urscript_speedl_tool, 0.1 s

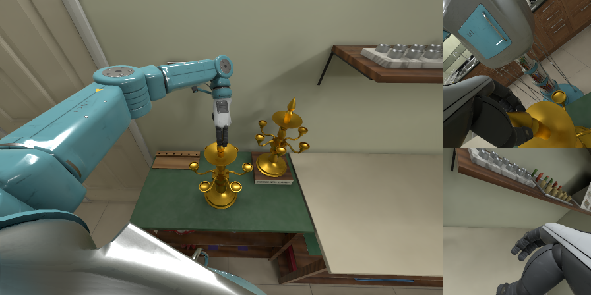R 486 197 173, -8 99 10, 76 0 65, 52, tips 15 13 124, 24 80 125, 6 80 125. L -3 393 419, 1 100 0, -17 1 99, 23, tips 16 -27 124, 23 -65 125, 7 -65 126. Base. Camera 781, 0 72 69, 100 0 0

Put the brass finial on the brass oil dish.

speedl(in_tool([0.000, 0.000, 0.000, 0.00, 0.00, 0.00]), a=5) # right
rq_move(116) # right
set_thumb([0.000, 0.000, 0.000]) # right
set_index([0.000, 0.000, 0.000]) # right
set_middle([0.000, 0.000, 0.000]) # right
speedl(in_tool([0.007, 0.004, 0.019, -0.03, 0.01, -0.09]), a=5) # left
rq_move(232) # left
set_thumb([0.000, 0.160, 0.070]) # left
set_index([0.000, -0.090, 0.030]) # left
set_middle([0.011, -0.070, 0.030]) # left
set_base([0.000, 0.000, 0.00])
